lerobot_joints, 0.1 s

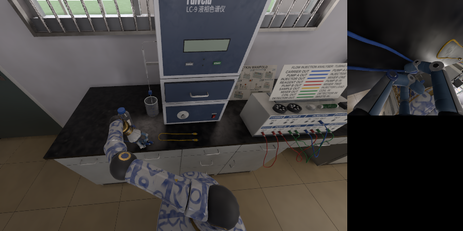R joints -71 84 -66 58 45 90 125, 461 300 0, -13 -51 -85, -22 -82 52, 15, tips 0 28 101, 9 2 130, -9 3 130. Torso joints 543. Base. Head -5 47. Camera 19 144 747, 68 -6 -73, -9 -100 0
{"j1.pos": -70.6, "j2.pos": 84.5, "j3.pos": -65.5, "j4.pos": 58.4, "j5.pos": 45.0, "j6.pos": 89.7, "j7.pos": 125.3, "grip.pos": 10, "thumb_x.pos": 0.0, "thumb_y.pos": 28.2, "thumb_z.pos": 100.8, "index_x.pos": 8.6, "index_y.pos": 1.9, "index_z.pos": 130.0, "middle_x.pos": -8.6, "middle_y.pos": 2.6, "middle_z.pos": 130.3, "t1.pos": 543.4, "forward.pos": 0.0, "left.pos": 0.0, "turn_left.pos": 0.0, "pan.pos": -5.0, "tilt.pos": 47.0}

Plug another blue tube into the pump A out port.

{"j1.pos": -70.6, "j2.pos": 84.5, "j3.pos": -65.5, "j4.pos": 58.5, "j5.pos": 45.0, "j6.pos": 89.7, "j7.pos": 125.3, "grip.pos": 8, "thumb_x.pos": 0.0, "thumb_y.pos": 28.1, "thumb_z.pos": 100.4, "index_x.pos": -6.3, "index_y.pos": -1.9, "index_z.pos": 117.5, "middle_x.pos": 5.8, "middle_y.pos": -2.8, "middle_z.pos": 117.8, "t1.pos": 543.3, "forward.pos": 0.1, "left.pos": 0.0, "turn_left.pos": 0.0, "pan.pos": -5.0, "tilt.pos": 47.0}
